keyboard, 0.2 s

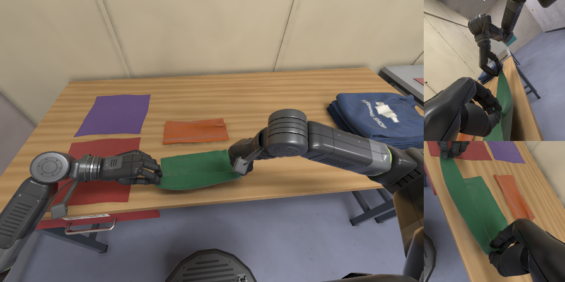R 89 460 260, 13 98 -17, -61 21 77, 0, tips 14 47 121, 21 56 126, 4 53 124, -13 50 122, -28 52 109. L -159 463 235, 52 85 10, -83 53 -16, 0, tips 15 -46 121, 22 -57 125, 4 -55 124, -13 -51 122, -28 -53 110. Base. Head -6 49. Camera 1389, 0 77 64, 100 0 0

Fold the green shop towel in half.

R> w1 L> w2
